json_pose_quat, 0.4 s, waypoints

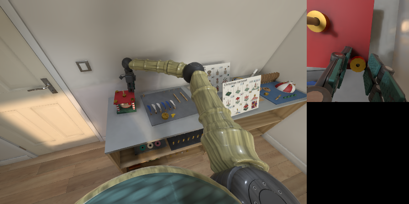R 912 -114 949, -1 1 -100, 92 -39 -2, 34. Base. Head -21 42. Camera 128 -30 1488, 69 -26 -68, -35 -94 0
{"arm": {"position": [0.912, -0.114, 0.949], "rotation": [0.008, -0.834, -0.551, 0.002], "gripper": 0.034}, "base": [0.000, 0.000, 0.000], "head": [-0.359, 0.741]}

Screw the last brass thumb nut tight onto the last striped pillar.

{"arm": {"position": [0.912, -0.114, 0.950], "rotation": [0.009, -0.568, -0.823, 0.001]}}
